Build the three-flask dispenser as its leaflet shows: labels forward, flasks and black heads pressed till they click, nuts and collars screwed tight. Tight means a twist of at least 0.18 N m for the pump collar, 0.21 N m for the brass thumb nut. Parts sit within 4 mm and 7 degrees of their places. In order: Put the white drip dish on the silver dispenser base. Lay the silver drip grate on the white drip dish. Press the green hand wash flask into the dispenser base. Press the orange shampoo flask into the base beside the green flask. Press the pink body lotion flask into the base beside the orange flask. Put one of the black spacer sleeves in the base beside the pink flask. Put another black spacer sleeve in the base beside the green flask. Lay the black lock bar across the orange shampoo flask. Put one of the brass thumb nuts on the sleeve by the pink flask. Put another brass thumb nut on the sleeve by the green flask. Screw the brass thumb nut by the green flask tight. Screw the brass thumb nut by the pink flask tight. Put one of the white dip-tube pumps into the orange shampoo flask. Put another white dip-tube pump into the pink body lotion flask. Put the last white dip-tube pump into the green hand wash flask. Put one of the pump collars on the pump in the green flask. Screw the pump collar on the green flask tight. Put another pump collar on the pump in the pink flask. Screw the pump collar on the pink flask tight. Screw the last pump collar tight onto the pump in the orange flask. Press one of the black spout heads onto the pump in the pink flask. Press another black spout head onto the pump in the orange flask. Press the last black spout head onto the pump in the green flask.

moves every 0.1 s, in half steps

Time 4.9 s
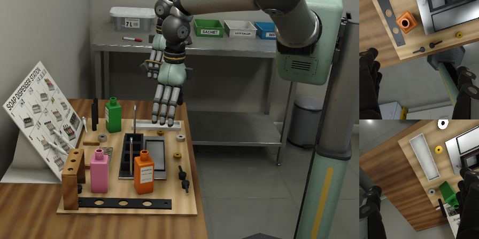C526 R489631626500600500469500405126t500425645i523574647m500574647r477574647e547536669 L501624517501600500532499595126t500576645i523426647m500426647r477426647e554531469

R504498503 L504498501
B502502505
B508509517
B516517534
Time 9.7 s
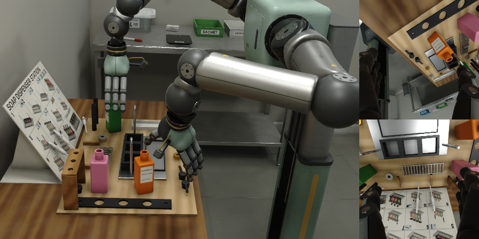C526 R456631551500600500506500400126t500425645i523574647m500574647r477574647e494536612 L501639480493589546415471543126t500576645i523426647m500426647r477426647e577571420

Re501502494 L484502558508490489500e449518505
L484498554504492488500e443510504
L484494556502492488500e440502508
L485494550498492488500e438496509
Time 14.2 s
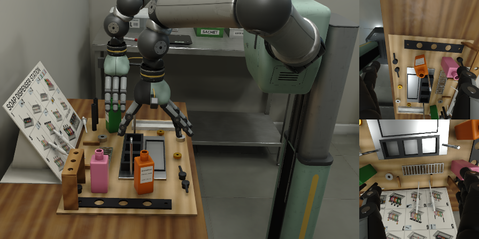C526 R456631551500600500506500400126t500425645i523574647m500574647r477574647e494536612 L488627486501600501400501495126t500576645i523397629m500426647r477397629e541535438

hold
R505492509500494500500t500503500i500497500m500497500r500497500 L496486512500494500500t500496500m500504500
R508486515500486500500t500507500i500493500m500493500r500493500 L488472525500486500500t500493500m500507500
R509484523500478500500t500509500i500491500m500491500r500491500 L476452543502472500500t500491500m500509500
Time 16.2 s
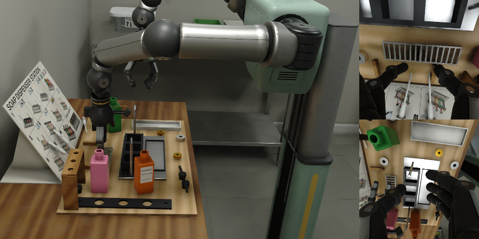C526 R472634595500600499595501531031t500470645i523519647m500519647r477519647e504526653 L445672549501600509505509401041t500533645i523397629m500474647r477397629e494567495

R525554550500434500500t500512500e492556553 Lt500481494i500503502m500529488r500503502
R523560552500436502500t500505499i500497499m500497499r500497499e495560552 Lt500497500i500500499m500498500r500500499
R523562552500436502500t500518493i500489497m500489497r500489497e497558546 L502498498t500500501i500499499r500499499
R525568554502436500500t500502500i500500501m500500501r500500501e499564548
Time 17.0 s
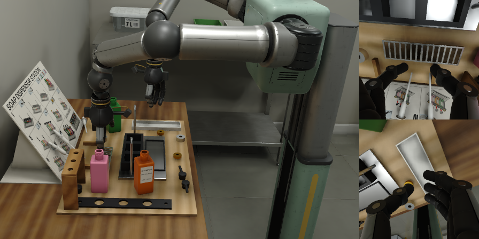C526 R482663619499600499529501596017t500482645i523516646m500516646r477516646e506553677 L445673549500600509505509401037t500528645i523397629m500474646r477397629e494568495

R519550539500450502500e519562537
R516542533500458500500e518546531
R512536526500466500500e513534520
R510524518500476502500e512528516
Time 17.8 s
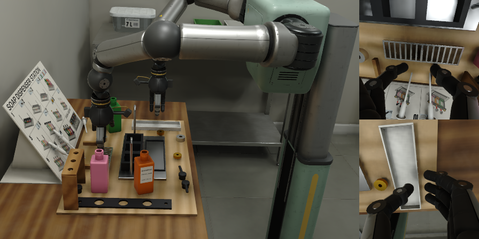C526 R485674627499600500494500600017t500482645i523517646m500517646r477517646e511566686 L445673549500600509505509401037t500528645i523397629m500474646r477397629e494568495

hold
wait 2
R503496496 L503498496
R505496497 L503500494
R505496497
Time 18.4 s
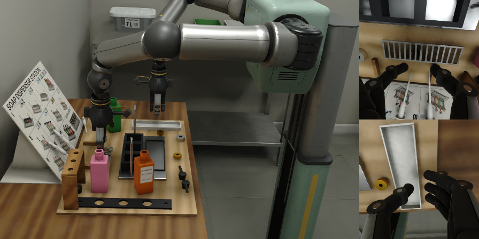C526 R485674627499600500494500600017t500482645i523517646m500517646r477517646e511566686 L445673548500600509505509401037t500528645i523397629m500474646r477397629e494568495

hold
hold
hold
R500506498 Lt500497500m500503500
R500518498 Lt500494500m500506500
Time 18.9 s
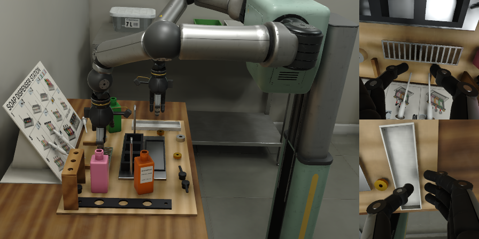C526 R485675627499600500494500600017t500482645i523517646m500517646r477517646e511566685 L445673548500600509505509401034t500527645i523397629m500475646r477397629e494568495

R502530498 L503498496t500490500
R502538498 Lt500495500m500505500
R502536498 Lt500495500m500505500
R502534498t500502500i500499500m500499500r500499500 Lt500499500m500501500
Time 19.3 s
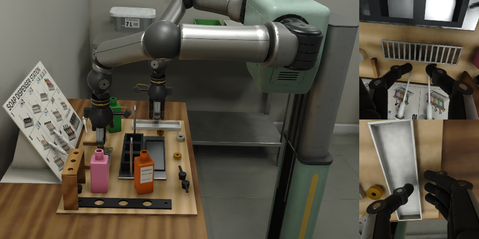C526 R485683627499600500494500600017t500482645i523517646m500517646r477517646e509570684 L445673548500600509505509401021t500520645i523397629m500482647r477397629e494568494

R503522496t500505500i500495500m500495500r500495500 Lt500493498i500502502m500510497r500502502
R502514498500500502500t500505500 Lt500499500i500501500m500501500r500501500
Rt500505500i500495500m500495500r500495500 Lt500495499i500501501m500507498r500501501
Rt500505500i500495500m500495500r500495500 Lt500487495i500504503m500519492r500504503
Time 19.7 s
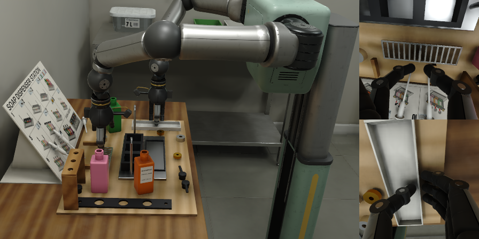C526 R484685626499600499494501600008t500486645i523511647m500511647r477511647e509572684 L445673548500600509505509401011t500516644i523398630m500488645r477398630e494568494

R502504500t500505500i500495500m500495500r500495500 Lt500498500i500499499m500503500r500499499
Rt500505500i500495500m500495500r500495500 Lt500504502m500492503
Rt500505500i500499500m500499500r500499500
Rt500505500 Lm500493502
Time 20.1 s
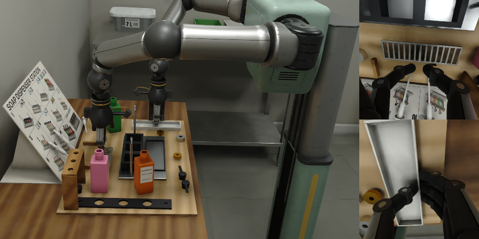C526 R484685626499600499494501600001t500490645i523509647m500509647r477509647e509572684 L445673548500600509505509401013t500516645i523398629m500485646r477398629e494568495

Rt500508496i500494498m500494498r500494498
Rt500516491i500489495m500489495r500488495
Rr500490496
Rt500505498i500498499m500498499r500498499
Rt500499501i500502501m500502501r500502501
Rt500498501i500503501m500503501r500503501
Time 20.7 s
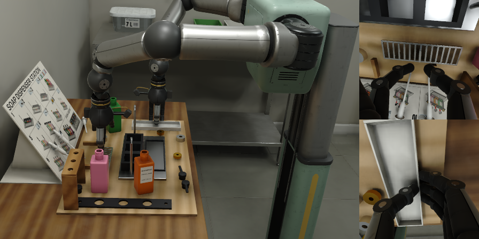C526 R484685626499600499494501600000t500491644i523509647m500509647r477509647e509572683 L445673548500600509505509401015t500517645i523398629m500484646r477398629e494568495

hold
Rt500498501i500502500m500502500r500502500
Rt500495501i500504500m500504500r500504500
Rt500490501i500506500m500506500r500506500
Rt500487501i500506500m500506500
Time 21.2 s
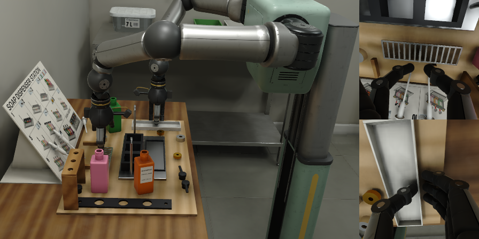C526 R484686626499600499494501600008t500488644i523514647m500514647r477514647e509572683 L445673548500600509505509401015t500517645i523398629m500484646r477398629e494568495

Rt500487501r500504499
Rt500488501m500502499r500502499
Rt500490501i500500499
R505500497t500492502
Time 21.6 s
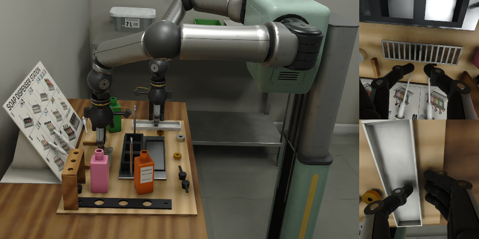C526 R484686627499600499494501600019t500480644i523516647m500517646r477517647e509572684 L445673548500600509505509401015t500517645i523398629m500484646r477398629e494568495

R505494497
R504486499
R502474498t500501501
R502462498t500505500
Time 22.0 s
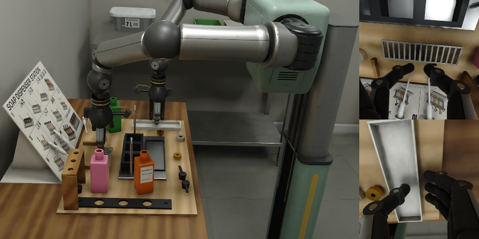C526 R485682626499600499494500600023t500476645i523516646m500517646r477517647e509571684 L445673548500600509505509401015t500517645i523398629m500484646r477398629e494568494

R502458498t500506499
R502460498
R500468498
R502480498
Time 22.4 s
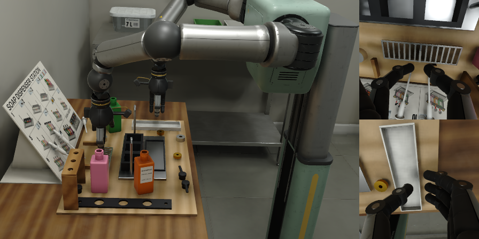C526 R485675626499600499494500600018t500481645i523516646m500517646r477517647e511567686 L445673548500600509505509401015t500517645i523398629m500484646r477398629e494568494

R502490498t500501500
R502496498
hold
hold
R502506498
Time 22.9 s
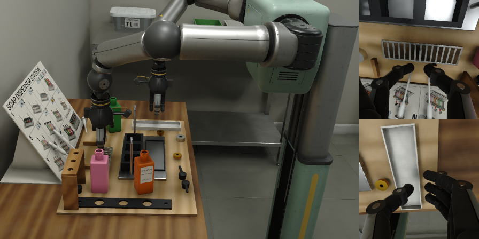C526 R485674626499600499494500600018t500482645i523516646m500517646r477517647e511567686 L445673548500600509505509401015t500517645i523398629m500484646r477398629e494568494

R502518498e490504488
R502530498
R500536498
R502536498
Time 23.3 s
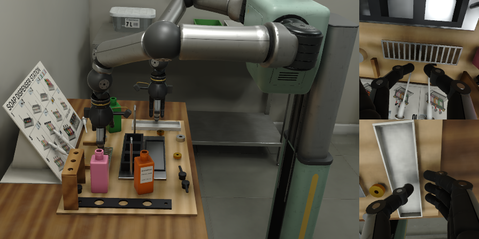C526 R484681626499600500494500600018t500482645i523516646m500517646r477517647e510569684 L445673548500600509505509401015t500517645i523398629m500484646r477398629e494568494

R502532498t500501500i500499500m500499500r500498500
R503522496t500504500i500496500m500496500r500495500
R502514498
Rt500504500i500496500m500496500r500495500
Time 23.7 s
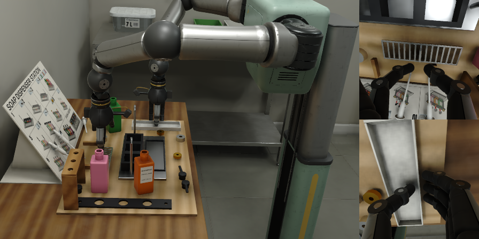C526 R484685626499600499494501600012t500484644i523513646m500514646r477513647e509572683 L445673548500600509505509401015t500517645i523398629m500484646r477398629e494568494

Rt500504500i500496500m500496500r500495500
Rt500504500i500496500m500496500r500495500
Rt500504500i500496500m500496500r500495500
Rt500504500i500496500m500496500r500500499
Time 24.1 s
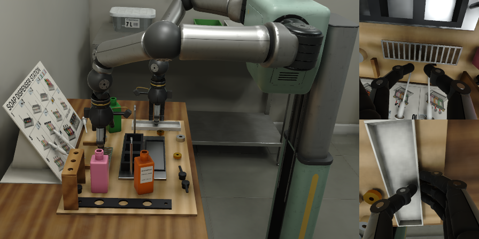C526 R484685626499600499494501600004t500488644i523509647m500509646r477509647e509572683 L445673548500600509505509401015t500517645i523398629m500484646r477398629e494568494

Rt500504500i500495500m500496500r500500499
Rt500504501i500501500m500495500
Rt500504501i500501500m500501500
Rt500507497i500494498m500495498r500496499
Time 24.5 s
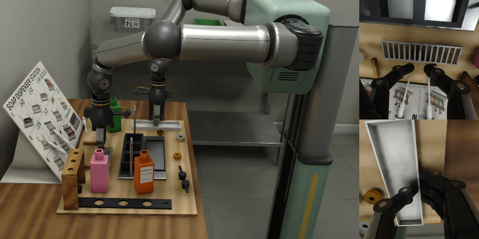C526 R484685626499600499494501600001t500491645i523509647m500509647r477509646e509572683 L445673548500600509505509401015t500517645i523398629m500484646r477398629e494568494

Rt500516491i500487495m500489495r500491497
Rt500522485i500484492m500484492r500486494
Rt500522486i500485493m500486493r500488494
Rt500522487m500486494r500488495
Rm500486494
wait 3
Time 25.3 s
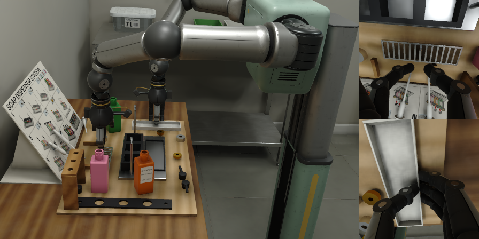C526 R484686626499600500494500600000t500492644i523507646m500507646r477507646e509572683 L445673548500600509505509401015t500517645i523398629m500484646r477398629e494568494

hold
R504500499 L502496498
R504498499
R504490499
R505478497500502500500
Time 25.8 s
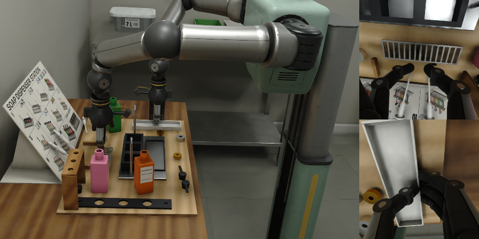C526 R485685626499600500494500600000t500492644i523506646m500507646r477507646e509572683 L445672548500600509505509401015t500517645i523398629m500484646r477398629e494568494

R504458488500506500500
R503442476500514500500
R508426459500526500500
R510416443500538500500 L502500498
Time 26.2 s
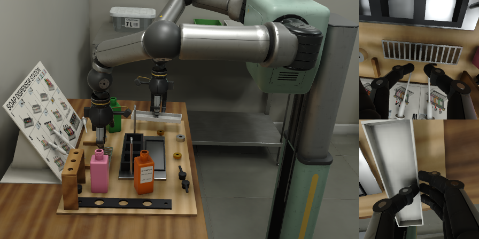C526 R486671620499600499509501600000t500492644i523506646m500507646r477507646e508567683 L445672548500600509505509401015t500517645i523398629m500484646r477398629e494568494

R510412429500548498500e468456457
R512412419500554498500e462452442
R512412415500556500500e463438432
R514412413500558500500e470424429
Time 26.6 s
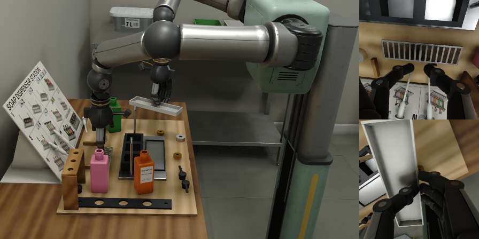C526 R488652603498600499547501588000t500492644i523506646m500507646r477507646e501556672 L445673548500600509505509401016t500517645i523398629m500484646r477398629e494568495

R514414415498558498500e479416422
R514420415498558498500e484430427
R512436417500558500500e482454427
R512458417500558500500i500487494m500486493r500487494e485458419
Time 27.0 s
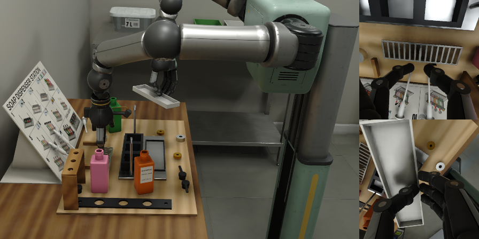C526 R490637585499600499580501560000t500492644i523506646m500507646r477507646e497541656 L445672548500600509505509401016t500517645i523398629m500484646r477398629e494568495

R512494417498558498500e482478417
R514526417498556498500
R515556421500554500500
R512572427500550500500
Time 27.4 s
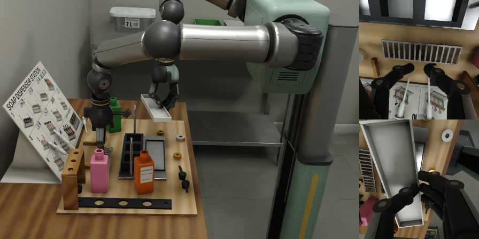C526 R493645567499600500597501524000t500492644i523506646m500507646r477507646e492541637 L445673548500600509505509401016t500517645i523398629m500484646r477398629e494568495

R510582443498540500500
R510584461498528502500
R507584481498514502500
R505580495498506502500
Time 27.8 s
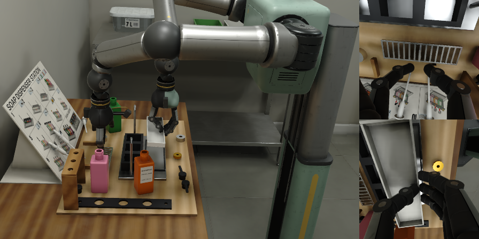C526 R494663559499600499600501506000t500492644i523506646m500507646r477507646e487556625 L445673548500600509505509401016t500517645i523398629m500484646r477398629e494568495

R504574501
R502560500500500500500
R502542500
R504524501
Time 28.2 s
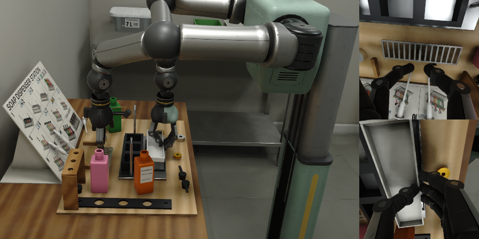C526 R494675560500600499600500505000t500492644i523506646m500507646r477507646e486566623 L445673548500600509505509401016t500517645i523398629m500484646r477398629e494568495

R502510500
hold
hold
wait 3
R504498503
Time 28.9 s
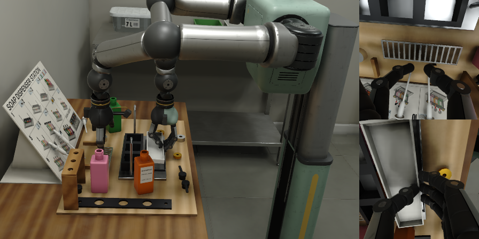C526 R494676559500600499600501506000t500492644i523506646m500507646r477507646e486567623 L445673548500600509505509401016t500517645i523398629m500484646r477398629e494568495

L504498503
hold
hold
hold
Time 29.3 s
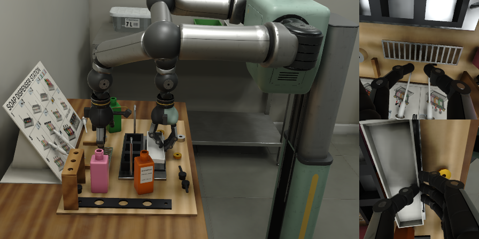C526 R494676560500600499600501506000t500492644i523506646m500507646r477507646e486567623 L445673548500600509505509401016t500517645i523398629m500484646r477398629e494568495

R502502500i500487495m500485493r500486493
R502506500
R502514502500502498500
R501518504
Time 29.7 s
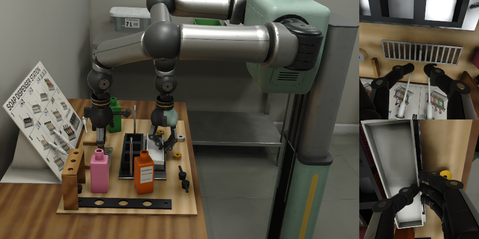C526 R494679560500600499600500505000t500492644i523506647m500506646r477507646e486568623 L445673548500600509505509401016t500517645i523398629m500484646r477398629e494568495

R501520504498502498500
R502520502 L502498500
R500514500
R502508498500500500500
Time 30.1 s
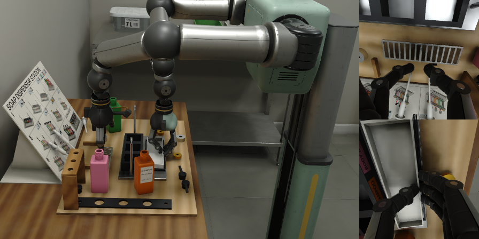C526 R494682560501600499600499504000t500492644i523506647m500506646r477507646e486571623 L445672548500600509505509401016t500517645i523398629m500484646r477398629e494568495

hold
hold
hold
R500498500
R500494500
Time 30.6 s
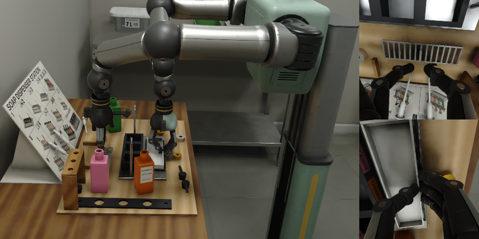C526 R494682560502600499600498504000t500492644i523506647m500506646r477507646e486571623 L445673548500600509505509401016t500517645i523398629m500484646r477398629e494568495

R502490500
R504488501
R504490501
hold
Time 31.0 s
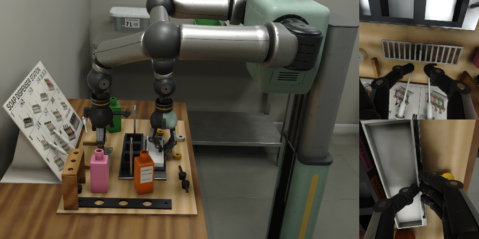C526 R494680560501600498600499504000t500492644i523506647m500506646r477507646e486570624 L445673548500600509505509401016t500517645i523398629m500484646r477398629e494568495

hold
hold
R500502500
R502504500502500498500
R502506498
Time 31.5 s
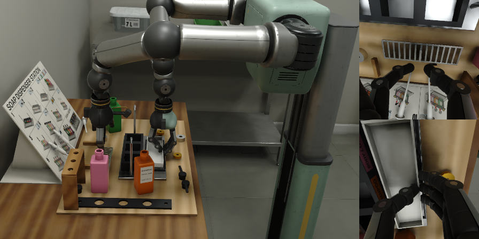C526 R494681560502600499600498504000t500492644i523506647m500506646r477507646e486570623 L445673548500600509505509401016t500517645i523398629m500484646r477398629e494568495

R502508498502498500500
R502508500502498500500
R502506500
hold
